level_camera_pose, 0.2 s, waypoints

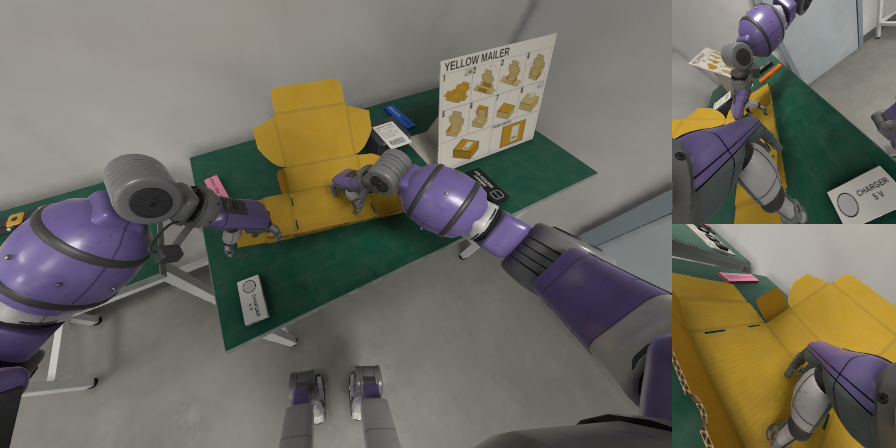R 25 521 387, 0 100 0, -65 0 76, 46, tips 12 5 122, 16 89 123, 6 44 74, -10 40 66. L -168 426 208, -14 99 -4, -88 -14 -45, 58, tips 15 3 125, 15 -97 126, 6 -44 74, -10 -40 66. Base. Head -4 59. Camera 1316, 0 86 52, 100 0 0
R506630347500600500435500576046t500500500i500500500m500500500r500500500 L458606302486599496412486455058t500500500i500500500m500500500r500500500 B500500500 E500500

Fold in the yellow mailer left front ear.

R507634346502600498435503576042t499502500i501495501r500500499 L457620301486599493411484457059i499499499
